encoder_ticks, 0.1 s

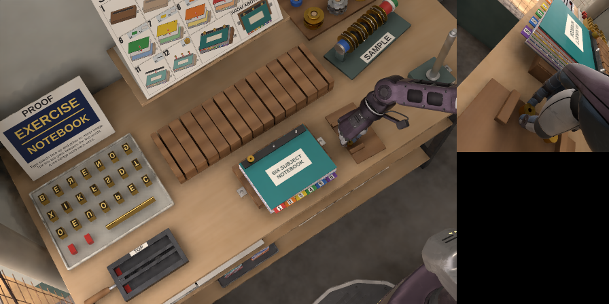R joints 64 61 -93 79 124 -48 -82, 460 -272 18, 0 0 -100, 23 97 0, 3, tips 13 31 104, 13 56 105, 6 36 58, -8 33 52, -17 33 47. Torso joints 689. Base. Camera 140 264 1413, 34 -18 -92, -64 -76 -9
2777,2746,986,2947,3462,1500,1119,3,13,31,104,13,56,105,6,36,58,-8,33,52,-17,33,47,689,0,0,2048

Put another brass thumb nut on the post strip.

2777,2746,985,2947,3462,1500,1119,0,14,41,101,14,46,103,6,36,55,-8,33,50,-17,33,45,689,0,0,2048
